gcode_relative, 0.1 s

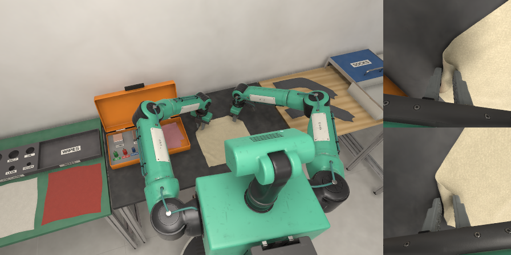R 699 -182 24, 0 0 -100, -79 62 1, 20. L 676 28 22, 0 1 -100, -62 -79 -1, 20. Base. Camera -169 224 1142, 60 -10 -79, -17 -98 0

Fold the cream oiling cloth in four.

T1 G91 G1 X0.8 Y0.3 Z11.5 A0.1 B0.1 C4.0 S20.0
T2 G91 G1 X0.7 Y0.3 Z11.8 A0.1 B0.1 C-4.0 S19.8
